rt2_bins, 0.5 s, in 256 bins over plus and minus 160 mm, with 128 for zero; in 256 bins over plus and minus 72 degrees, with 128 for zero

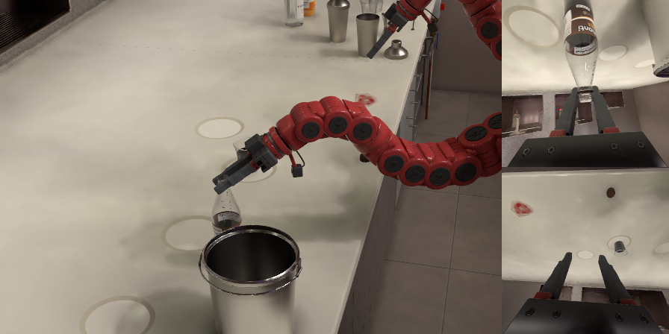R 654 271 303, 45 36 -82, -63 78 0, 52. L 363 892 216, 28 79 -55, -94 34 1, 26. Camera -904 1439 1028, 78 -39 -49, -47 -88 -5

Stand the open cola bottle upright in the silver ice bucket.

0 128 128 128 128 128 128 88 128 128 141 128 128 128 183
